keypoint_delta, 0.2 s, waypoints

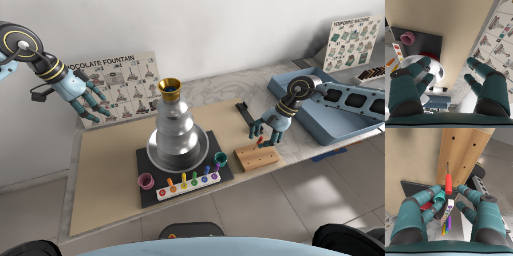R 249 489 304, -28 95 -17, 53 0 -85, 28, tips 18 -22 131, 19 22 131, -19 22 131, -19 -22 131. L -299 360 343, 23 97 12, -46 0 89, 65, tips 18 40 131, 19 -41 131, -19 -40 131, -19 40 131. Base. Head -3 54. Camera 639, 0 81 59, 100 0 0

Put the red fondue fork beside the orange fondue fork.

R500500500505500493496500507t500504500i500495500m500495500r500505500 L500500500502500496498500504t500500500i500500500m500500500r500500500 B500500500 E499500
